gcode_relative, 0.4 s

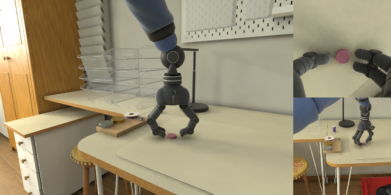R 768 -653 751, 0 0 -100, -57 82 0, 47, tips 0 -36 159, 15 34 160, -15 34 160. Camera 240 -962 1011, 77 61 -20, 62 -79 -3

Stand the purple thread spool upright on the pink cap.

G91 G1 X17.1 Y22.9 Z60.4 A2.4 B-5.2 C-5.1 S47.4
